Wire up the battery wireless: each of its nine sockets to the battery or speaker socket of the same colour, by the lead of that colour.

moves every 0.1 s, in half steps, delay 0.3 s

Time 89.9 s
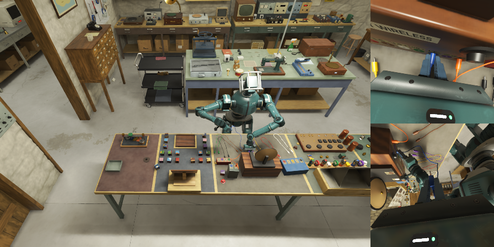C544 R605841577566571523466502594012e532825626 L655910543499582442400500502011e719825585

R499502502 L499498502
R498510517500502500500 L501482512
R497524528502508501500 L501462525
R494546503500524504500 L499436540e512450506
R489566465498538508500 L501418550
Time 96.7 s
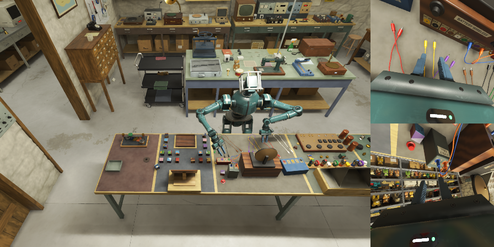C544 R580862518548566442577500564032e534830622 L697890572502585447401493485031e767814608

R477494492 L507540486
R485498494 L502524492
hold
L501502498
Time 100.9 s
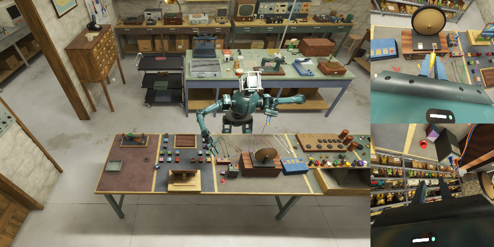C544 R566858515548566442577500564032e534830621 L685815571469564429407493535011e773794627

L474374520487522504500e479468501
L476372521489518503500e470460498
L478374520490512502500e461454498
L481380515493508501500e456452498
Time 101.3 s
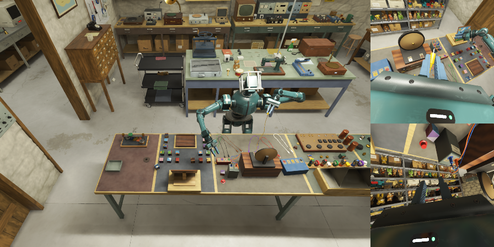C544 R566858515548566442577500564032e534830621 L679787576450553431418497557011e773790630

L488398510
L496422503
L501450498
L500474500
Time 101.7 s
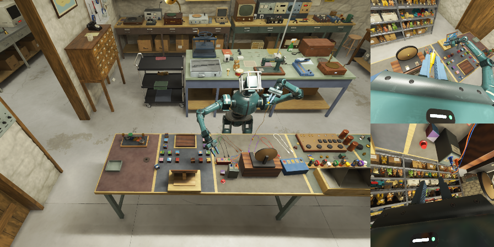C544 R566858515548566442577500564032e534830621 L674760581443548433424500565011e765780630

L500490500
hold
L501500498
hold
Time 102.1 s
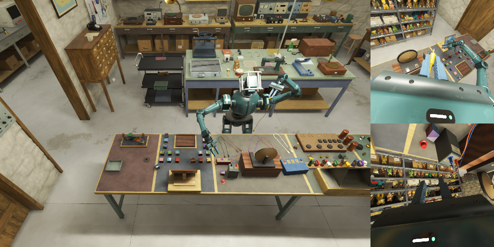C544 R566858515548566442577500564032e534830621 L674750581443548433424500565011e759775630

hold
hold
hold
L501500498
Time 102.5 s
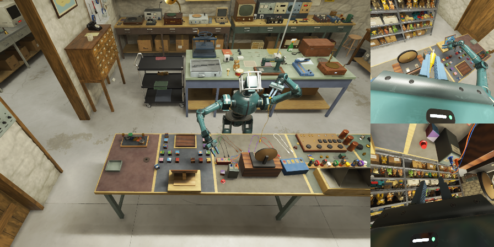C544 R566858515548566442577500564032e534830621 L674750581443548433424500564011e759775630

hold
hold
hold
hold
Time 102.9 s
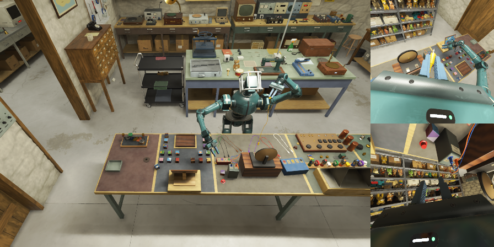C544 R566858515548566442577500564032e534830621 L674750581443548433423500564011e759775630

hold
hold
hold
R519504515500496500500
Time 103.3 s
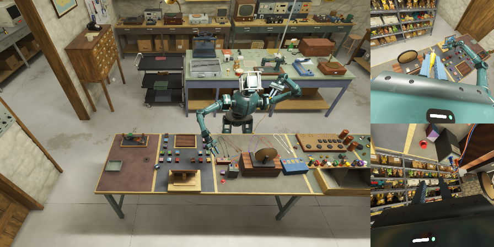C544 R566858515548566442577500564032e534830621 L674750580444548433423500564011e759775630

R542510531500490500500
R569516549500480500500
R590520565500470500500
R604522574501462498500
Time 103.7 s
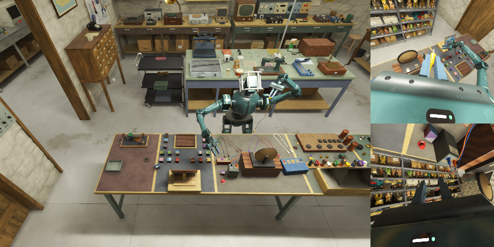C544 R569859517549566444575500566032e534830622 L674750580443548433423500564011e759775630

R608524579501456498500
R609524581501448498500e504504493
R609524581501444498500e511508483
R608522583501444498500e515512476 L500500500
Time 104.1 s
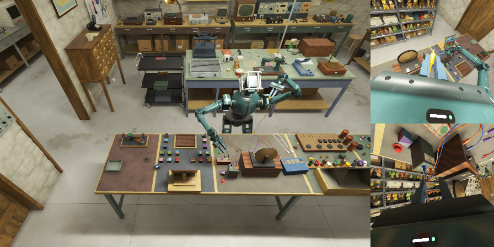C544 R589863531561566457557500582032e531832626 L674750580443548433423500564011e759775630

R605524584501444498500 L500502500
R603524583501444498500
R604522581501446498500
R603524580501452498500
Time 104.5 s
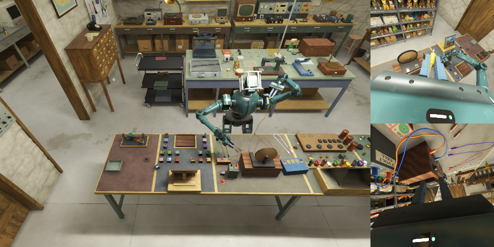C544 R613869550574566486519500598032e533834623 L674750580444548433423500564011e759775630

R601524579498458499500
R602526578500466500500
R599526570500476500500
R584524551500488500500
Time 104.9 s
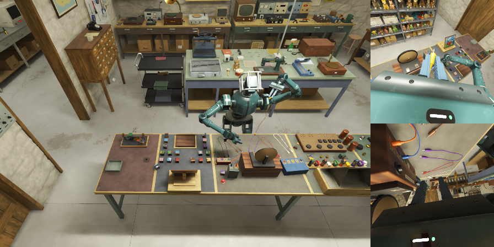C544 R636874567575565515481500598032e540838613 L674750580444548433423500564011e759775630

R565520531
R543514518
R523508508
R508504502
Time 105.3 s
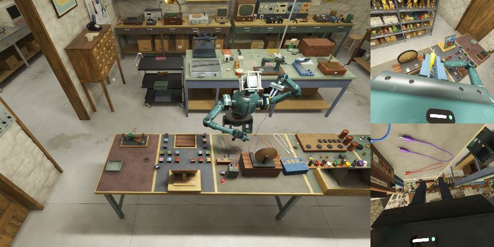C544 R656880581571565526466500594032e551841604 L674750581444548433423500564011e759775630

hold
R500500500
hold
hold
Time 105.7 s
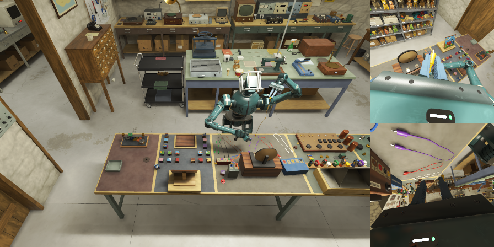C544 R661881582572565526466500594032e554843601 L674750581443548433423500564011e759775630

hold
hold
hold
hold
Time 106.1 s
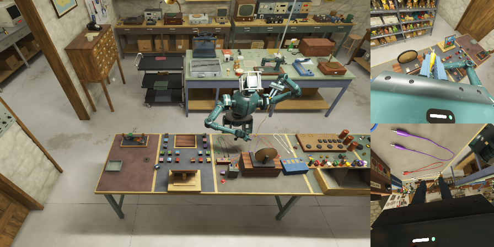C544 R661881582572565526466500594032e554843601 L674750580443548433423500564011e759775630

hold
hold
hold
hold
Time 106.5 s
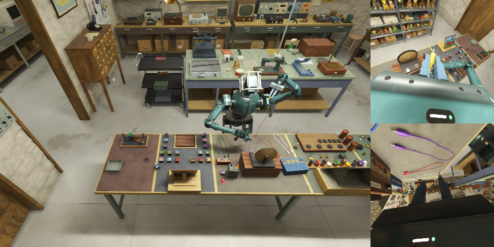C544 R661881582572565526466500594032e554843601 L674750580444548433423500564011e759775630

hold
hold
hold
hold
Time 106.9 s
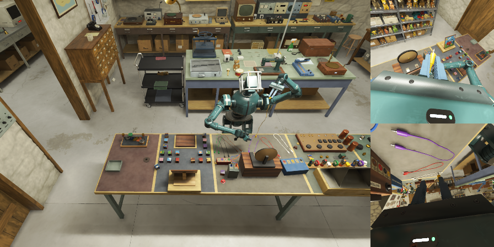C544 R661881582572565526466500594032e554843601 L674750580444548433423500564011e759775630

hold
hold
hold
hold
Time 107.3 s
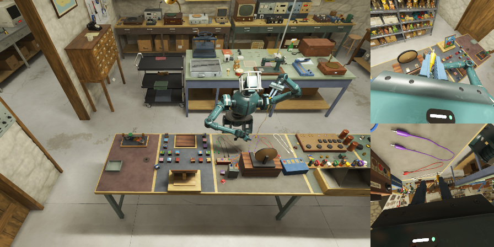C544 R661881582572565526466500594032e554843601 L674750581444548433423500564011e759775630

hold
hold
hold
hold
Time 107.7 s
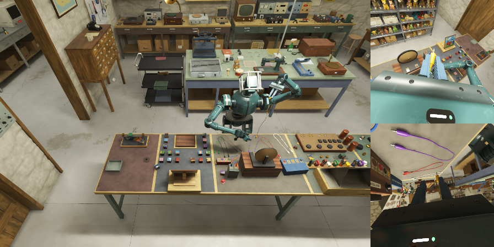C544 R661881582572565526466500594032e554843601 L674750581444548433423500564011e759775630

hold
hold
hold
hold
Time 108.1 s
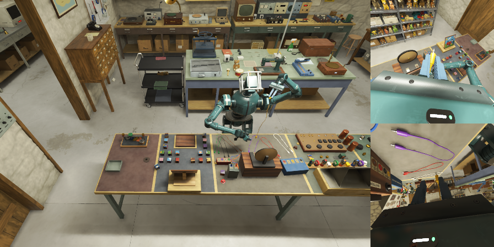C544 R661881582572565526466500594032e554843601 L674750581444548433423500564011e759775630

hold
hold
hold
hold
